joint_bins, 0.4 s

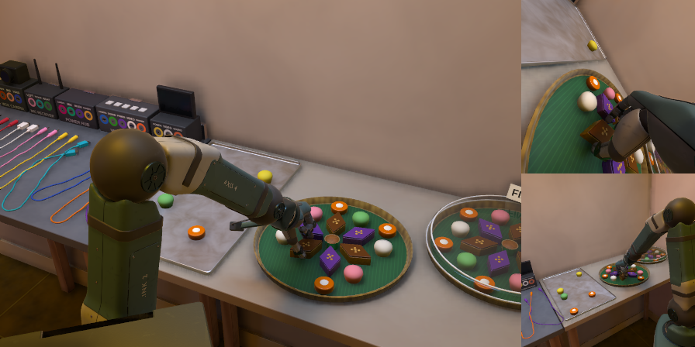R joints 51 5 130 -1 -21, 373 -376 31, -5 -28 -96, 82 -55 12, 27, tips 15 18 124, 15 76 125, 6 43 74. Torso joints 477. Base. Camera -579 -85 849, 82 -17 -54, -22 -97 -3

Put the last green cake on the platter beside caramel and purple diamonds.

120 116 121 149 133 81 128 126 128 128 129 128 128 128 128 128 128 128 128
